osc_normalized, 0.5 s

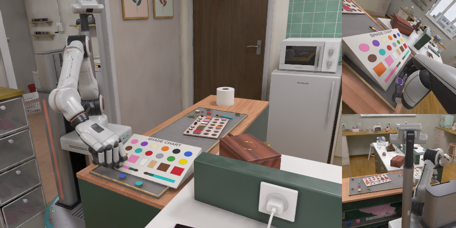R 488 -416 23, 0 0 -100, 100 7 0, 8, tips 25 45 153, 25 87 156, 9 61 99, -14 57 88, -30 56 80. Base. Camera 1099 -1121 535, -42 85 -33, 90 43 -4

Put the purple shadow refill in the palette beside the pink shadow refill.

[0.223, 0.543, 0.358, 0.000, 0.000, 0.000, 1.00, -0.003, 0.010, 0.001, 0.001, -0.007, 0.001, 0.000, 0.003, -0.034, -0.002, 0.008, -0.035, -0.006, 0.009, -0.026, 0.000, 0.000, 0.000]
